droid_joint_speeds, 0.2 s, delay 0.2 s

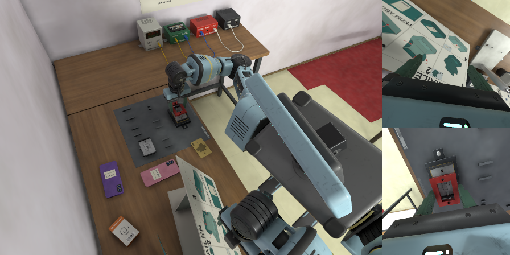R joints -42 52 89 121 -92 103 -87, 200 -597 60, -1 1 -100, 98 -18 -1, 55. L joints 154 16 -84 96 -61 101 -96, 431 23 267, 0 0 -100, 0 100 0, 110. Torso joints 272. Base. Camera 639 82 984, -37 -47 -80, -81 59 2

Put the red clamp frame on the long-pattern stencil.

[0.00, -0.02, -0.12, 0.01, -0.07, -0.09, -0.01, 0.55, 0.00, 0.00, 0.00, 0.00, 0.00, 0.00, 0.00, 0.00, 0.000, 0.000, 0.000, 0.00]
